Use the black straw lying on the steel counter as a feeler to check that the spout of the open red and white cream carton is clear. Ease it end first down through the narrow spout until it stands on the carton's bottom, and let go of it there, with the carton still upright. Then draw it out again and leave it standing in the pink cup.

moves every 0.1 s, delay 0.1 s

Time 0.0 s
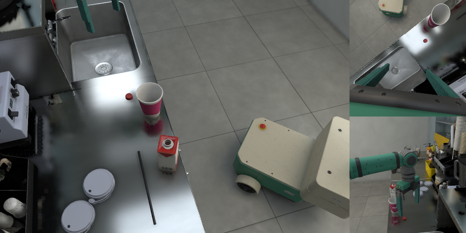C555 R440644448500600500451500413128e523575497

hold
R502500493500501500500
R506501481500503500497
R510502467501505500500
R513502456501507501470
R515502449500508501500e492496481
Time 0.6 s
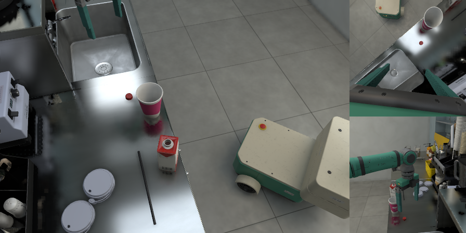C555 R443644438500600501446501416111e522575495

R516503448500508500469e491496478
R516503447500507500500e490498474
R516503448500507500474e490499473
R516502449500508500500e491499471
R516503448500508500500e491500469
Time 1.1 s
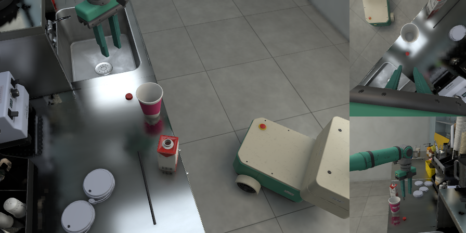C555 R451646409499600502434501425040e517574482

R516503448500508501500e492500467
R516503448501508501500e493500465
R516503449500508500500e493501463
R516503448500507500500e495501462
R516502449500507501500e496501460
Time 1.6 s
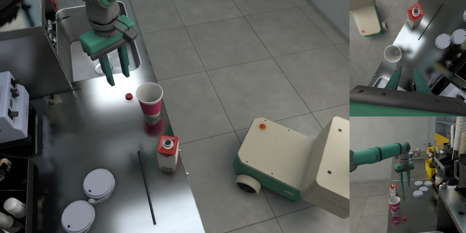C555 R460648381499600503423501436040e513574463

R516502448500508501500e498502458
R516503449500508500500e499502456
R516503448500508500500
R516503448500508501500
R515503449500508501500
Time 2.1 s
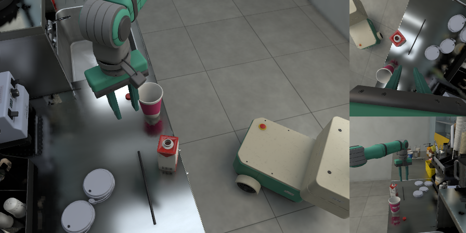C555 R468649352499600504415501448040e512575439

R515505449501508501500e509504451
R516510449501507501500e512505450
R516516451500507501500e513511452
R514523454500508501500e515516454
R513531458500508501500e516520456
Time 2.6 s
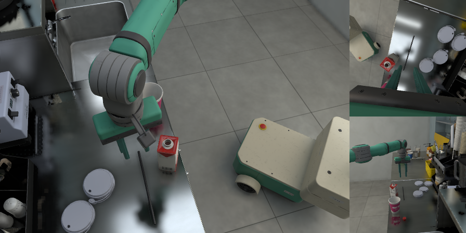C555 R476655326499600506408501461040e517579412

R512538464500507501500e517524460
R508545473500506501500e516527468
R507549479500505501500
R505547486500504501500
R500543495
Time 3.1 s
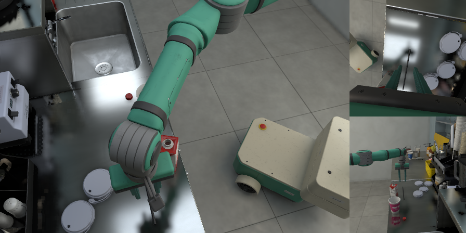C555 R482678309499600507404501472040e526593391

R498533500
R499523500
R498512500
hold
R500500500
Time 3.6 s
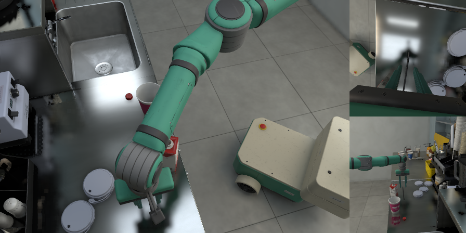C555 R482691309498600507404500474040e530603386

hold
hold
R500501501
R500503501500500500497
R500504502
R500504502500500500494
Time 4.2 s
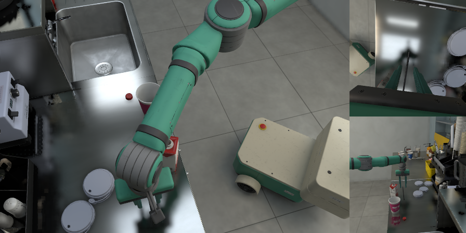C555 R481692309498600507404500474037e530603387

R500504502
R500505502500500500494
R500505502
R500505502500499500494e498499502
R500504501
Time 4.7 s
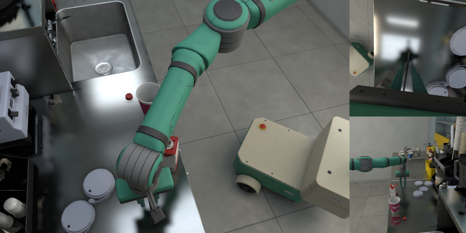C555 R481695310498600507404500474025e529604388

R500504501500500500497
R500505501
R500505501
R500504501
R500504500
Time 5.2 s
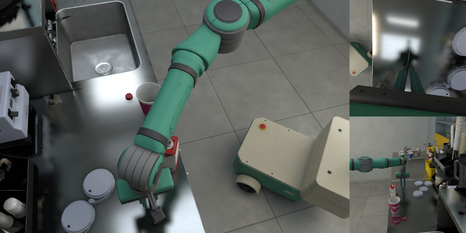C555 R481697311498600507404500473016e529605388

R500505500
R501504500
R500503500
R499503500
R500500500
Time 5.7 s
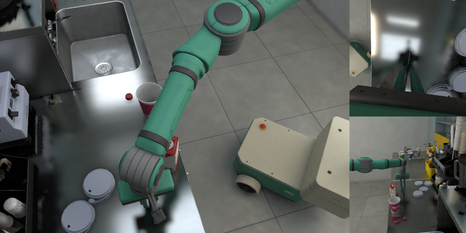C555 R482699311498600507404500473016e530606388

hold
hold
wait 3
R500500500500500500495
hold
R500499500
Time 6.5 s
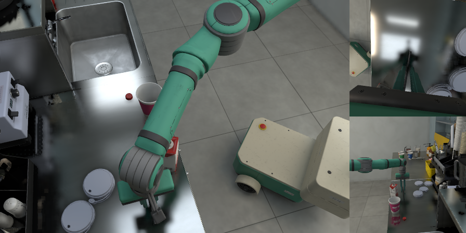C555 R482699311498600507404500473015e530606388

hold
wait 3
R500500500499500500503
hold
R500500500500500500500
R500500499500500500494
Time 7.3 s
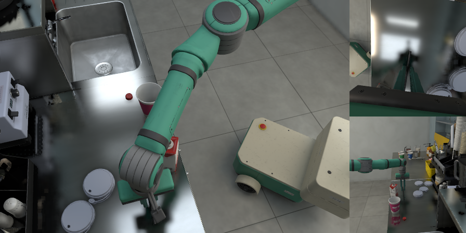C555 R481699311498600506404500473014e529606389

R500500500
hold
hold
hold
R500487500
R500474500499500500500
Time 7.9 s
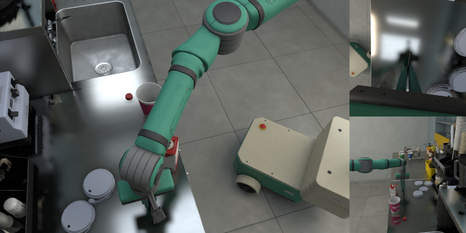C555 R482699311498600506404500473007e529606388

R499461500493501499500
R500453501486502498500e470474550
R500448502483503497500e470474558
R501448502482503497500e476479557
R502449504482503497500e481485557
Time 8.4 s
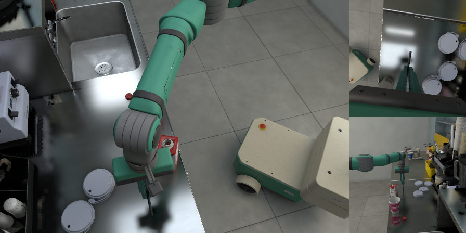C555 R481678311499599490403497476007e518595407

R503450508482502497500e485490558
R504452511482502497500e488495559
R505455513482503497500e492499559
R507458515481503497500e495504558
R507460518481502497500e499509557
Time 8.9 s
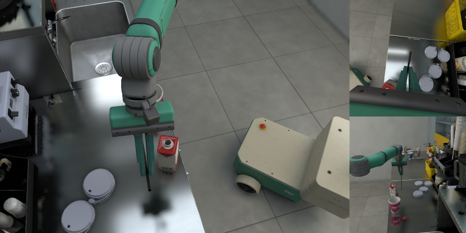C555 R483652315501591458402493483007e511589438

R507463520482502497500e502514555
R508465521482502497500e505518553
R508469521482502497500e508523551
R508472522482502497500e511527548
R508476521482502497500
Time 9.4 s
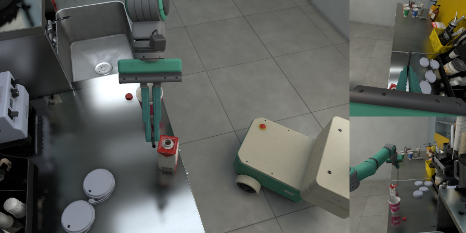C555 R488632326502571430401493490007e512597468

R508479521482502497500
R508484520482502497500
R507487520482503498500
R507491518482503498500
R506494515482502497500e527550520
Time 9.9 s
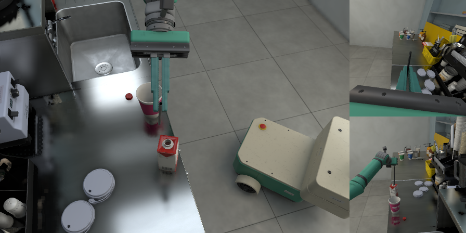C555 R492622337500544410400495497007e522617489

R505497512482502497500
R504499510483502498500
R503500507484502498500
R502499504487502498500
R501500501490501499500
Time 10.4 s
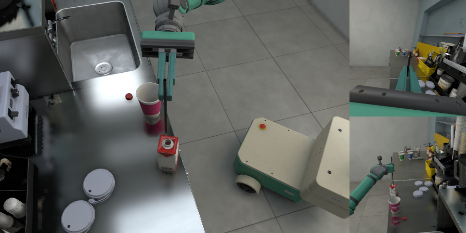C555 R494620344497513401400499503007e538645495

R501500500494501500500
R500500499497500500500
R500500500
hold
hold
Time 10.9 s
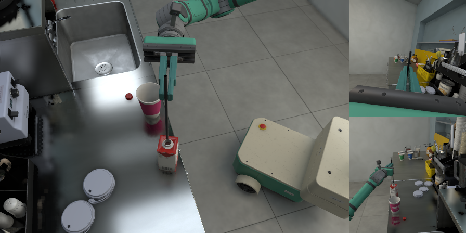C555 R495620344496502400400500504007e544654492

R500502499
R500505499
R500507499
R500509500
R500511500
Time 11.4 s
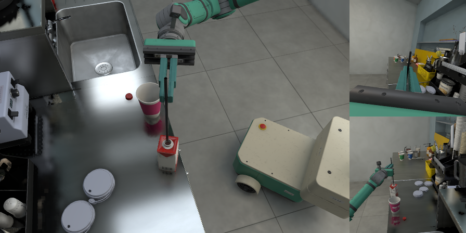C555 R495622344496502400400500504007e545656492

R500512499
R500516499e507508499
R500522499e510511498
R500528498e513516495
R501532497
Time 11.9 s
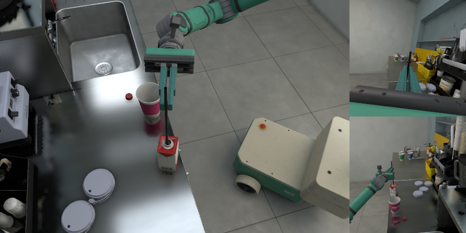C555 R494630344496502400400500504007e549661491

R500534498
R500534498
R500531498
R500526499
R499520500e508507497
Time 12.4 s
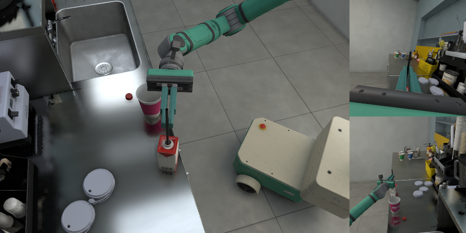C555 R495648342496502400400500504007e557671485

R499516500e506505499
R499512500e504504499
R500508500
R502504498
R500502500
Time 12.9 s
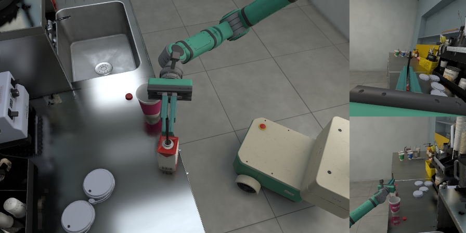C555 R495656342496502400400500504007e561674483

hold
R498501502
hold
hold
hold
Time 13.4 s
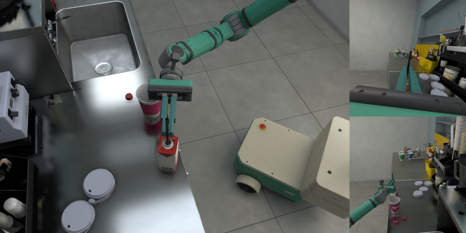C555 R495656342496502400400500504007e561675483

R501500499500500500535
hold
hold
hold
hold
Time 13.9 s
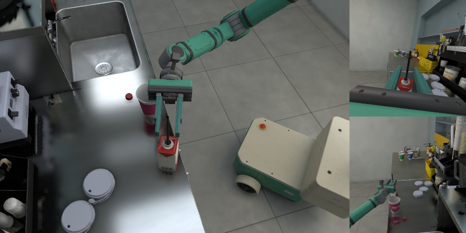C555 R495656342496502400400500504042e561675483

R500500500
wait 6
R500500500500500500469
R501500500
hold
hold
hold
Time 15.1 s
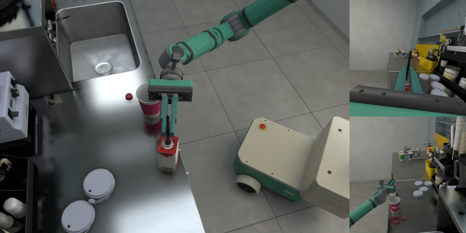C555 R495657342496502400400500504011e562675483

hold
hold
R501499499500500500503
R500500500
R500500500500500500495
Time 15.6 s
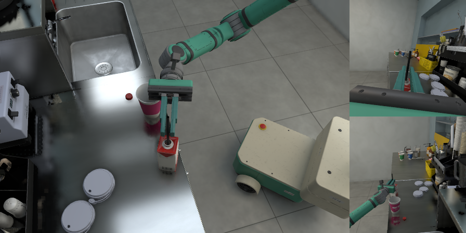C555 R495656342496502400400500504014e562675483

hold
hold
R500500499
hold
hold
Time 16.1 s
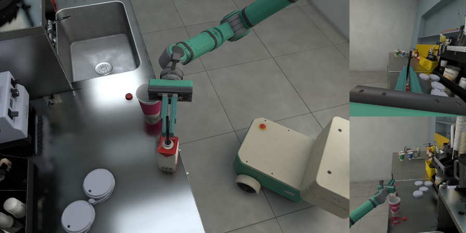C555 R495657342496502400400500504008e562675483

hold
R500500501
R500500501500500500507
hold
hold
hold
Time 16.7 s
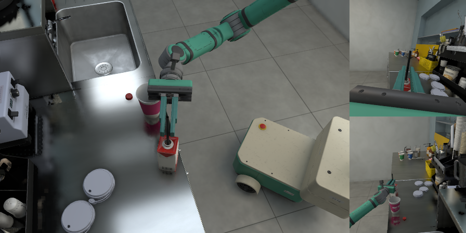C555 R495657342496502400400500504015e562675483

hold
R500499500
R499499501
hold
R499500501
R500500500500500500494
